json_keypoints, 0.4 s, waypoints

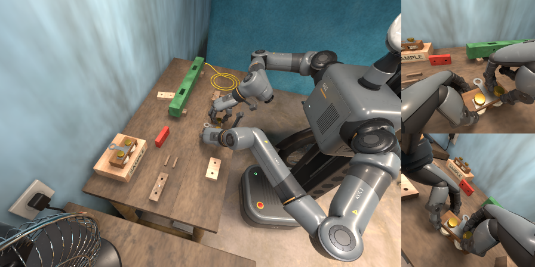R 515 -26 56, 0 1 -100, 100 4 0, 17, tips 17 31 124, 25 62 125, 6 67 126, -13 41 64. L 535 42 29, -21 -54 -82, -98 16 14, 43, tips 17 -17 124, 26 -76 125, 6 -76 125, -14 -43 56. Base. Camera 608 555 674, -1 -62 -78, -100 -6 6
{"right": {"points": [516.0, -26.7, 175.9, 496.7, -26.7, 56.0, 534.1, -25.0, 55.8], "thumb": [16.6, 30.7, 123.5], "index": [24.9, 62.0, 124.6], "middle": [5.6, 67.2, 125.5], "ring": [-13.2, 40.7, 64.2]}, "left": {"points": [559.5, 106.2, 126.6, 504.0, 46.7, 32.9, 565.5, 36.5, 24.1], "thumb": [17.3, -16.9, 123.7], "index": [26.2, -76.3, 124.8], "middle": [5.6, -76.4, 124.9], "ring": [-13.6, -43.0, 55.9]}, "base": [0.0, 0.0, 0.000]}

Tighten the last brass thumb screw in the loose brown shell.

{"right": {"points": [515.2, -29.1, 175.9, 499.5, -46.8, 56.1, 527.7, -11.4, 55.8], "thumb": [15.7, 26.1, 123.5], "index": [25.1, 66.3, 123.8], "middle": [5.6, 69.2, 125.5], "ring": [-13.2, 40.5, 64.7]}, "left": {"points": [559.5, 105.8, 126.6, 511.1, 45.3, 31.8, 558.6, 37.6, 25.0], "thumb": [19.3, -43.9, 117.7], "index": [26.2, -63.5, 122.0], "middle": [4.6, -62.6, 121.1], "ring": [-13.5, -43.0, 55.9]}}
